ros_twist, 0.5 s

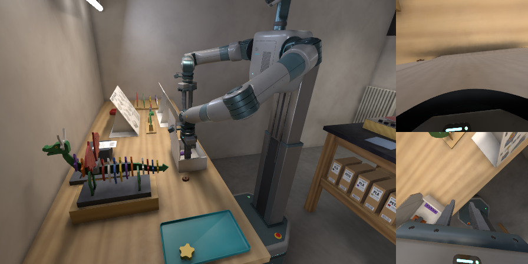R 478 -221 1091, 0 0 -100, -82 -57 0, 44. L 556 101 897, 0 0 -100, 4 -100 0, 9. Base. Camera 786 983 1478, -28 -87 -40, -96 29 4

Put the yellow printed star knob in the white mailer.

right_twist: {linear: {x: 0.000, y: 0.000, z: 0.000}, angular: {x: 0.00, y: 0.00, z: 0.00}}
right_gripper: {position: 0.044}
left_twist: {linear: {x: 0.002, y: 0.001, z: 0.068}, angular: {x: 0.00, y: 0.00, z: 0.00}}
left_gripper: {position: 0.021}
cmd_vel: {linear: {x: 0.000, y: 0.000}, angular: {z: 0.000}}
